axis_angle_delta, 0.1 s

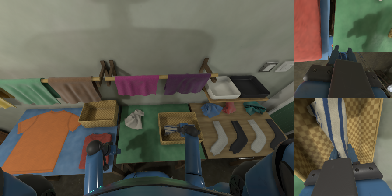R 461 -280 839, 50 0 -87, 87 -2 50, 30. L 302 187 882, 14 -26 -96, -4 -97 26, 29. Base. Head -3 52. Camera 106 -4 1684, 62 -3 -78, -5 -100 0

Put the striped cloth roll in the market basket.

right position: -0.2 0.0 -0.3; rotation: -0.05 -1.00 0.00 0.5; gripper: 2.7
left position: 0.0 0.0 0.0
base: 0.0 0.0 0.0
